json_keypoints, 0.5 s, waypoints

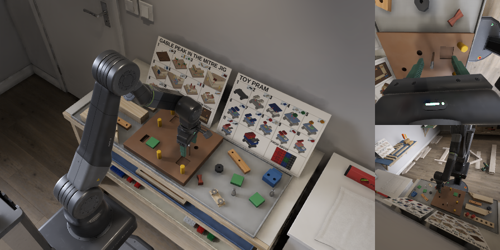R 514 -112 112, 0 1 -100, -100 -9 0, 72. Base. Camera -173 -611 1226, 53 39 -75, 59 -80 0
{"arm": {"points": [514.0, -112.4, 232.2, 559.2, -107.4, 112.1, 467.9, -115.8, 112.4]}, "base": [0.0, 0.0, 0.000]}

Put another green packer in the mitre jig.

{"arm": {"points": [547.0, -296.0, 197.3, 591.6, -287.4, 77.1, 501.5, -304.5, 77.4]}, "base": [0.0, -0.1, 0.000]}
